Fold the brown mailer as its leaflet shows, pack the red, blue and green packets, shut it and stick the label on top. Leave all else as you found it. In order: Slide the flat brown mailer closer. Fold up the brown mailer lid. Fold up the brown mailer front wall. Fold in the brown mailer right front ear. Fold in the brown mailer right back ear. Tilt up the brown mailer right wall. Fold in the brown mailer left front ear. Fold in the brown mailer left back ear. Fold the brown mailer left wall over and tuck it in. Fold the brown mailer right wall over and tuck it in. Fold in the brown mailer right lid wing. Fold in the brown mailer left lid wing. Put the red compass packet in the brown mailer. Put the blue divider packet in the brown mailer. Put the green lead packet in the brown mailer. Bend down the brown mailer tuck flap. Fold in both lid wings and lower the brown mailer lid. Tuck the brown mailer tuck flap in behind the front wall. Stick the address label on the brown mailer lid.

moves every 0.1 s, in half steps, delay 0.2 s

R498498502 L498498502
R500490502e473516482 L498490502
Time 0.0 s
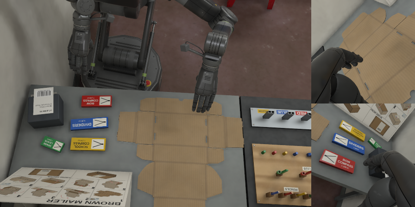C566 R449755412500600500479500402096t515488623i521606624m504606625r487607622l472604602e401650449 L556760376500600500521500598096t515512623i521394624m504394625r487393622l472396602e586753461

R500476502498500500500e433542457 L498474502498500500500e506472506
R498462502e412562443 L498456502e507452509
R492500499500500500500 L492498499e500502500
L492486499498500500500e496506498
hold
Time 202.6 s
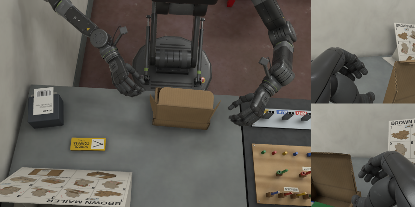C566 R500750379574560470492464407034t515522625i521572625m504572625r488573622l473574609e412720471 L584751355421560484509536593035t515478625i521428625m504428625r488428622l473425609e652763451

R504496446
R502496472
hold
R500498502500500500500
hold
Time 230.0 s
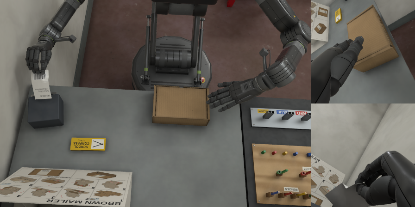C566 R407755398499524403499403476000t515544623i522553625m504553624r488551621l473551609e436765520 L590760373504600501599496512030t556396574i526357597m504347602r483356598l461380588e653740431

Re475468508
Re467458510
Re467456508
Re467454506
Re466450501
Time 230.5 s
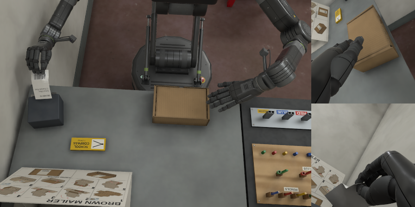C566 R407755398499524403499403476000t515544623i522553625m504553624r488551621l473551609e432760521 L590761374504600501599496512030t556396574i526357597m504347602r483356598l460379588e653740431

Re464446499
Re464444495
Re463440489
Re463434485
Re465434479
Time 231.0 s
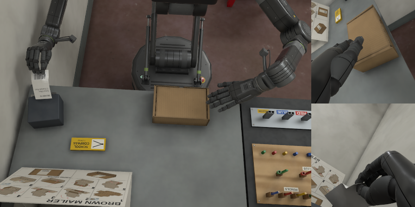C566 R407755398499524403499403476000t515544623i522553625m504553624r488551621l473551609e423747522 L590761374504600501599496512030t556396574i526357597m504347602r483356598l460379588e653740431

Re468432473 Ll500501501
R510498501e476448474 L498500502l500498497
R530496498500502502500e494486496 L488502501
R554494496e509518513 L472504502
R583492496500504500500e517534519 L456506503
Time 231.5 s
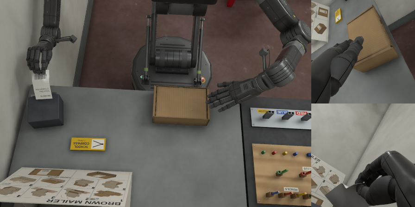C566 R408755398499524403500403476000t515544623i522553625m504553624r488551621l473551609e414730516 L590761374504600501599496512030t556396574i526357597m504347602r483356598l461380589e653740431

R603494496500504500500e519540517 L448508504
R611494496500504500500t503508497i498491496m501498499e521546514 L446512504
R611492494500504500500t503510496i498490495m501497499 L448510502
R611494492500504500500t503512496i499489495 L456506501
R613498493500504500500t504514494m500496498e537574493 L468506502
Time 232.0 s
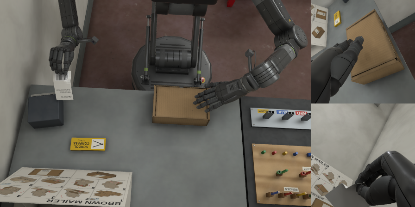C566 R431754397495524403499403476000t515544623i521553625m504553624r488551621l473551609e418738520 L577763374504600501599496512030t556396574i526357597m504347602r483356598l461379588e647742428

R615500493500504502500i499488495 L484502503
R617500493500504502500t503514494 L496500502
R619500493
R617500493500504500500
R615500493500504500500e579582468
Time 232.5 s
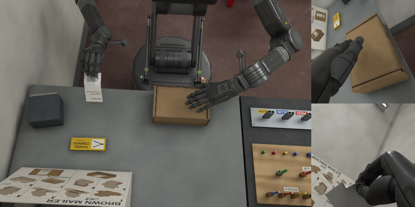C566 R461754395491524403498403476000t515544623i521553625m504552623r488551621l473551609e430759518 L571764374504600501599496512030t556396574i526357597m504347602r483356598l461379588e643743425

R617500493500504500500e585576464
R617502493500504502500
R615502493500504502500
R615502493500504502500
R615502491500504500500
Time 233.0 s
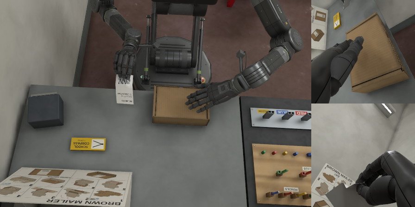C566 R491754393486524404497403476000t515544623i521553625m504552623r488551621l473551609e452781510 L571764374504600501599496512030t556396574i526357597m504347602r483356598l461379588e643743425

R615502491500504500500t504512496m500497499e591530459
R613500493500502500500t504512495e563518441 Ll500501501
R607502492500502500500t504514494i499487494e542510425 Ll499498497
R595504489500502500500e545508433
R581506486e556506452
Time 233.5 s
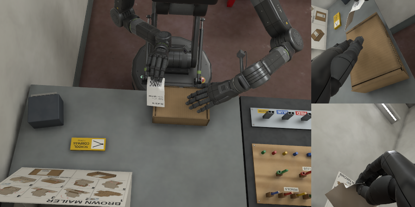C566 R522755390483524404496403476000t515544623i521553625m504552624r488551621l473551609e477791499 L572764374504600501599496512030t556396574i526357597m504347602r483356598l461380589e643743425

R565510485e552502470
R543518487t505512495e533500482
R525524492t504507497i500490496m500498499e515498489
R508530499e500500496
R500532502502500498500t504508497e494500504 L492504501
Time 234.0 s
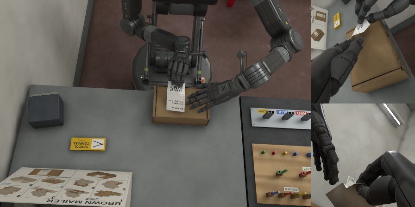C566 R539758387482524405496403477000t515544623i520553625m504552624r488551621l473551609e489792487 L572764374504600501599496512030t556396574i526357597m504347602r483356598l460379588e643743425

R497532508506500498500i500491496 L480516502
R499528510510500499500 L470528504
R497524510512500497500 L462538505
R497516508512500497500 L460542505
R500508504508500499500 L468542504
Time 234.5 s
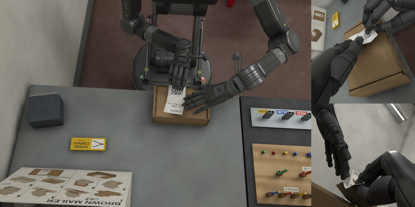C566 R540767388482529406495404472000t515543623i522552625m504552624r488551621l473551609e489792489 L567769374504600501599496512030t556396574i526357597m504347602r483356598l460379588e641745425

R500502502504500498500 L482540505
R498498502 L494536504
L502532504m500499500
Rt503513495m500496498 L504530504m500501503l500501501
Rt503515494i499491496 L504528504m500504505l500498497
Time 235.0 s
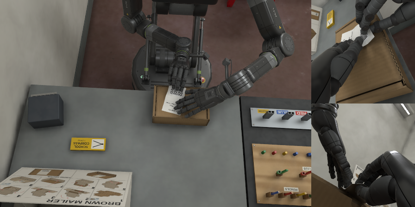C566 R540769388482534408494406466000t516542624i521551624m504553624r488552621l473551609e490792491 L562779375502600500599498512032t556396574i527356596m505345599r483355597l460379588e638750426

Rt503517493m501495497r500498499
Li501504504m499507508r499501502
Ri498491496 Li501505505m499505507
Rt504516494 L502516504m499508510r499503504
Li501504505m499509511
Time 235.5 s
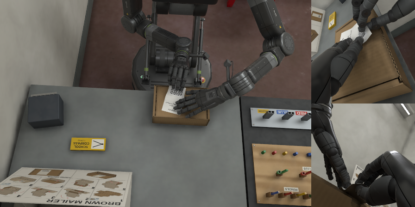C566 R540769388482534408494406466000t515542623i522551624m504553624r488552621l473551609e490792491 L562781375498600499599502512034t556396574i527353593m505342596r483353595l461379588e639752428

Li501506507m499508510r500504505
L502514504i501506507m499509511r500504505
L500510504i501505506m499509511
L500502502m499512513r500504504
L498492502i501505506
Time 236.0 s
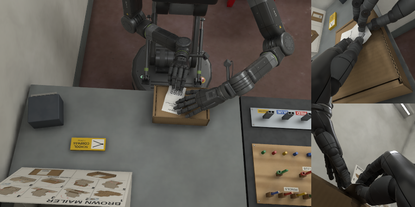C566 R540769388482534408494406466000t515542624i521551624m505553624r488552621l473551609e490792491 L562780375498600499599502513033t556396574i526355594m504343597r482354596l461379588e639752428

L502482500i501505506m499511512
L514472499
L530472498r500498498
L550480498i500498497m500505504e532478506
L560494497i500496496m501499498r500498498
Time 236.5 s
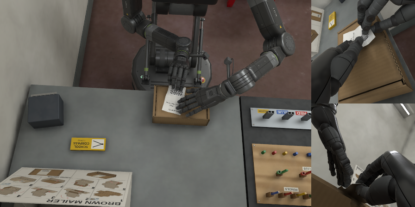C566 R540769388482534408494406467000t515543623i521552625m505553624r488551620l473551609e490792491 L563776375502600500599498512025t556396574i527360601m504352608r482358600l461379588e638750426

Rt504512495m500497499r500501501 L556506496m501494494
Rt503508497i500492497m500498500 L544518499m501492492
L526526502m500494494
Rt503509497 L510528503i499500500l500501501
L502522504l499498497
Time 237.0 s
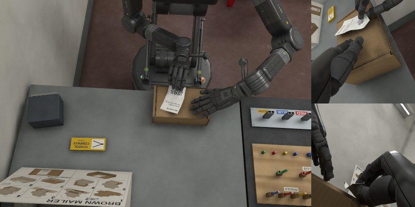C566 R540769388482534408494406467000t515543623i521552625m505551623r488551621l473551609e490792491 L576776374503600501599497512029t556396574i527356597m504350605r482355598l461379588e646747430

L500516504
hold
L498510502m500504505
Lm500505506
Lm500506507r501502502
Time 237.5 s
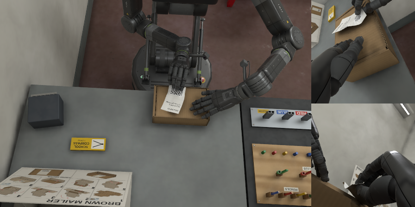C566 R540769389482534408494406467000t516543624i522552625m505551624r488551621l473551609e490792491 L578780374501600500599499512032t556396574i527356597m504343597r482354596l460379588e648749432

Ll500498497
Li501500500m500507508r501502503
R496500500 Lm500507508
Lm500507509r500502503
Li500501500m500508509r500503503
Lm500509510r501504504
Lm500508509
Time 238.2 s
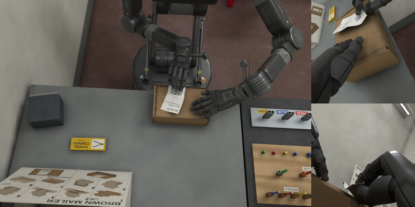C566 R540769389482534408494406467000t516543624i522552625m505551624r488551621l473551609e490792491 L578780374500600499599500512032t556396574i527356597m504344598r482354597l461380588e648749432

R498498498 Lm500509510r500501501
R498492498498498504500 Lm500510510r500501501
R498484496495496508500
R496476494493494512500 Lm500510511
R497468490493492515500 Lm500510511r501501501
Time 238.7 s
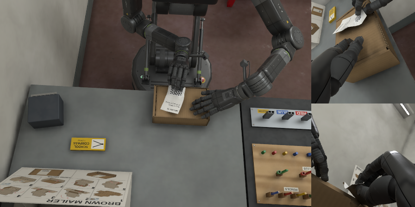C566 R540768388482533407495406467000t516543624i522552625m505551624r488551621l473551609e490792491 L578779374500600499599500512031t556396574i527357597m504345600r482355598l461380588e648749433

R495466490492488521500
R497468492490482525500 Lm500511512
R495472492492480527500 Lm500512512
R495474492494478526500e442490476
R496480494494484520500e454490478 Lr500501500
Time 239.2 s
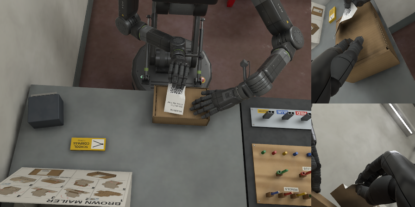C566 R539761386487524404513404474000t516543624i522552625m505551624r488551621l473551609e482791487 L578779374500600499599500512031t556396574i527357597m504345600r483355598l461380588e648749433

R498488496497490512500m500498498 Lm500512512
Lm500513513
hold
Lr500500501
hold
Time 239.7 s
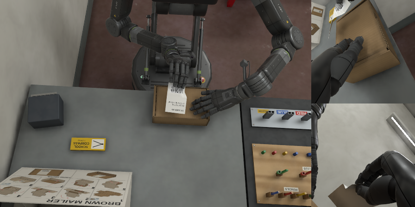C566 R539756385495519402530407480000t516543624i522552625m504551623r488551621l473551609e473789483 L577779374499600499599501512030t556396574i527357597m504346601r483356598l461379588e648749433

Lr500499500
R500506500500498500500 L500506502m501514514
R504514502500498502500 L500500502
R506522502498498502500 L500484500
R506530504500498502500 L500470500
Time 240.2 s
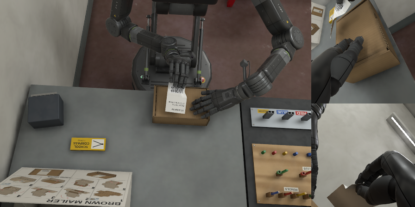C566 R540757385496519402530407481000t516543624i522552625m504551623r488551621l473551609e473789483 L577779374500600499599501512030t556396574i527357597m504346601r483355598l461379588e648749432

R503532508502500498500 L490460499
R501532512506502496500 L478456500m500507506
R499524510512506495500 L464468501m499492493l500501501
R499520508517508493500 L454488502m499488489l499498497
R498512506512506495500 L456502503m499488488
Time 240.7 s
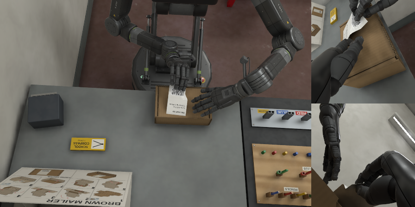C566 R541764386496520402531407480000t516543624i522552625m504551623r488551621l473551609e472790485 L576773374503600501599497512024t556396574i527357597m505359614r483355598l461379588e646746429

R498504504506502498500 L466506503m500495494
L480504502m500498497
L492502501
Ll500498497
hold
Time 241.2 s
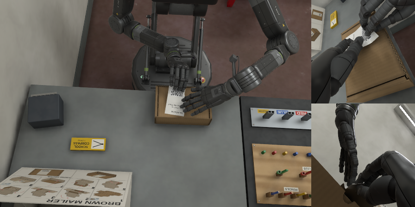C566 R541768387493529405527408470000t516543624i522552625m504551623r488551621l473551609e476791489 L567771374504600501599496512029t556396574i527357597m504347603r483355598l460379588e640746425

hold
hold
hold
R500498504 L498498502
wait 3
R500494502498496500500 L500500504500498500500
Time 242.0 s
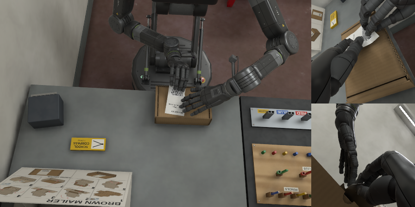C566 R541768387493529405527408470000t516543624i522552625m504551623r488551621l473551609e476791489 L566772374504600501599496512030t556396574i527357597m504347602r483355598l461380588e640746425

R500492502498490502500 L502504506
R502492502496486502500 L504504506500498500500
R502494502498484502500 L502502504
R502500504500486500500 L498508502
R498506506504490498500 L494516502
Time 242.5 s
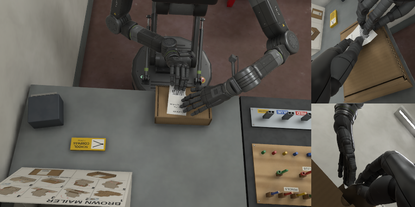C566 R542767388500527404529408474000t516543624i522552625m504551623r488551621l473551609e473790488 L567773375503600501599496513030t556396574i527357597m504347602r483355598l461380588e641747426

L494526502
R500500502502498498500 L496532504
L502534504
L504532504i500499500
Rt503510496i499491496r500499500 L506530506i500499500
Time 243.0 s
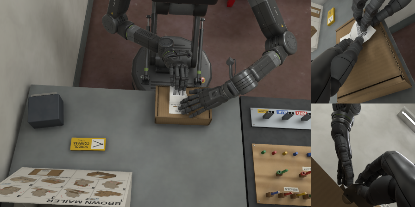C566 R542768388507530405530408474000t516543624i522552625m504552623r488551621l473551609e469789488 L566778375503600501599497514031t556396574i527356596m504345600r483355598l461379588e641749427

L504526506i500501502m500503504
Rt503513495i498490496m500497499 L502520504503500492500i500504505m500503505
Rt503516494i498489496r500499499 Li501506507m500505506r500503503
Ri498489495 Lm500506508r500503504
Rt504516494m500496498l500499500 Li501507508m500507509r500504505
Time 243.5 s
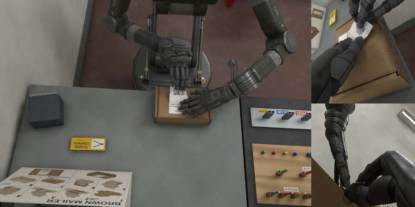C566 R542768388507530405530408474000t516542624i521552625m504551623r488550621l473551609e469789488 L567781375498600499599502514035t556396574i526352592m504341595r483352594l461379588e642752430

Ri500488495 Li501506507m500507509r500505505
Rt504517493i500487494 Li501507508m500510511r500505506
Rt503512495i500490496m500497498 Lm500511512
R498500500t501504499i499497499m500499500 Li501507508m500511512r499505505
Rt500499500i499501500m500501500l500501500 Li501507508m500510511r499505505l500501501
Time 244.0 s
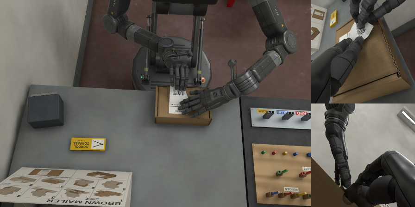C566 R542768388507530405530408474000t516543624i521551625m504551624r488550620l473550609e469789488 L566781375497600499599503514033t556396574i526354594m504343597r482354596l461379588e642752430

Rt500499500i499502500m500502500r500502500l500502500 Li501507508m500510511l499498497
R498498500t500498500i499502500m500502500r500503500l500503500 Li501508508m501510512
Rt499497500i499502500m500503500r500504500l500504500 Li501508508m501511512
Rt499494500i499506500m500506501r500508501l500507500 Li501508508m501512513r500505505
Rt498492500i500507500m500507501r500509501l500510500 Li501507508
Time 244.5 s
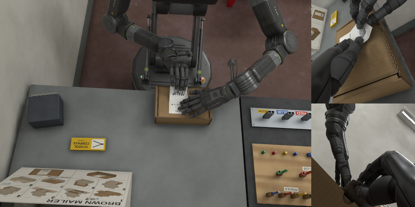C566 R542768388507529405530408474000t516539624i520555625m504554624r488552620l473553609e469789488 L566780375497600499599503514032t556396574i527356596m504344599r482355597l460380588e642752430

Rt498491500i501506500m500506501r500508501l499508500 Li501507508m501513513r500504505l500498497
Rt497493499l499506500 Lr500505505
Rt497495499 Li501506506m501514514r500504505
Rt496498499m500501500l500502500 Lr500503503
Li500505505
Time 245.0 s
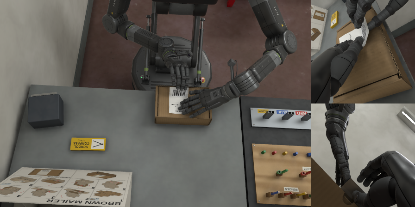C566 R542768388507529405530408474018t517528624i520562625m504561625r488562621l472564609e469789488 L566780375497600498599503514030t556396574i527358599m504345600r482356599l461380588e642752430

Rt495501500 Li500504504m500514514
Rt495502500 Lm500515515r500502503
Rt495503500 Li500503503
Li499503503r500502503
Rt496503500 Li499502502m501516516r500503504
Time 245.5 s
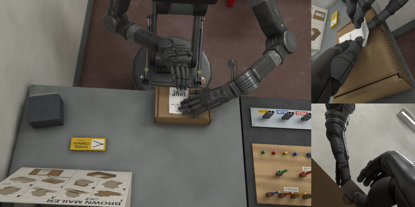C566 R542768388507529405530408474019t515528624i521562625m504562625r488562621l473565609e469789488 L566780375497600498599503514030t556396574i527358599m504345600r482356598l461380588e642752430

Lr501505505
Rt497503500 Lm501517516r501506506
Rt498502499 Li499501501m501516515r500501501
Rt502500500 Lm501516515r500500499
Rt503499500 Lm501516515r500500498
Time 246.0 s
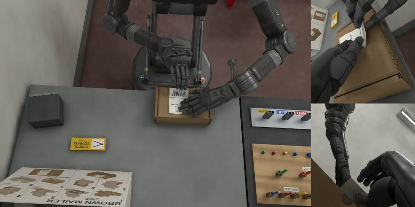C566 R542768388507529405530408474015t512532624i521562625m504562625r488562621l473565609e469789488 L566780375497600498599504514029t556396574i527359600m504346601r483358601l461380588e642752430

R502502496 Li500500499m501517515r500500498
Li500499499r500500498
Lr500500498
R500500498 Lm501518516r500500497
Li500499499r500500497
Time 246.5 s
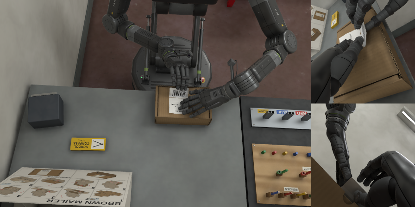C566 R542768388507529405530408474016t515531624i521562625m504562625r488562621l473565609e469789487 L566780375497600498599504514030t556396574i527358598m504346600r482356599l461379588e642752430

Lm501518517r500500497
Lr500501498
R500498504 Lm501519518r500501501
R499498508 Lm501520519r500500502
R497500514
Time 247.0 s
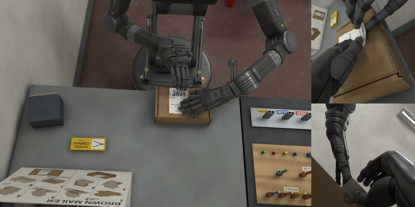C566 R542768388507529405530408474016t515531624i521562625m504562625r488562621l473565609e469789487 L566780375497600498599503514031t556396574i527356597m504344599r482356596l461379588e642752430

R497500516e490498505 Lm501521520
R499500516 Lm501522520r500501502
R499498514 Lm501523521
R499498518 Lr500501502
R496496524 Lm501524521r500500501
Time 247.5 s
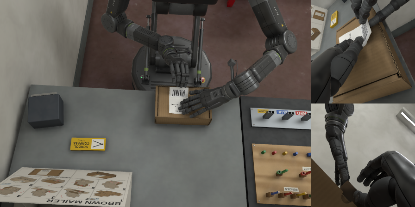C566 R542768392507529405530408474016t515531624i521562625m504562625r488562621l473565609e467789489 L566780375497600498599503514031t556396574i527356597m504345599r482355597l461379588e642752430

R495494534
R495494538 Lm501524521r500499500l500501500
R496494532 Lm501525521r500503503
R496496520 Lr501504504l499498497
R497498510 Lm501525521r500500499l499496495
